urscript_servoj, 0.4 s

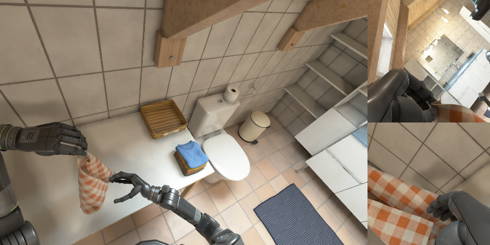R joints 18 17 -28 132 31 -42 89, 421 35 228, 10 99 0, 99 -10 0, 74, tips 15 2 124, 21 91 126, 4 92 125, -13 92 122, -28 94 107. L joints 92 17 -20 54 127 -105 -53, 478 100 481, -19 -71 -68, 39 58 -71, 0, tips 15 -42 123, 21 -56 125, 4 -54 125, -13 -51 122, -27 -52 109. Torso joints 249. Base. Camera 167 70 994, 45 -47 -76, -48 -84 23
servoj([0.3195, 0.3053, -0.4968, 2.2963, 0.5371, -0.7257, 1.5564]) # right
rq_move(58) # right
set_thumb([0.015, 0.002, 0.124]) # right
set_index([0.021, 0.091, 0.126]) # right
set_middle([0.004, 0.092, 0.125]) # right
set_ring([-0.013, 0.092, 0.122]) # right
set_little([-0.028, 0.094, 0.107]) # right
servoj([1.6139, 0.2921, -0.3433, 0.9355, 2.2205, -1.8376, -0.9179]) # left
rq_move(255) # left
set_thumb([0.015, -0.042, 0.123]) # left
set_index([0.021, -0.056, 0.125]) # left
set_middle([0.004, -0.054, 0.125]) # left
set_ring([-0.013, -0.051, 0.122]) # left
set_little([-0.027, -0.052, 0.109]) # left
set_torso([0.249])
set_base([0.000, 0.000, 0.0000])

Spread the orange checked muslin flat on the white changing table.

servoj([0.3214, 0.3020, -0.4968, 2.2964, 0.5351, -0.7293, 1.5578]) # right
set_index([0.021, 0.090, 0.126]) # right
set_middle([0.004, 0.091, 0.125]) # right
set_little([-0.028, 0.093, 0.108]) # right
rq_move(254) # left
set_thumb([0.016, -0.045, 0.122]) # left
set_index([0.021, -0.054, 0.125]) # left
set_base([0.000, 0.000, -0.0001])
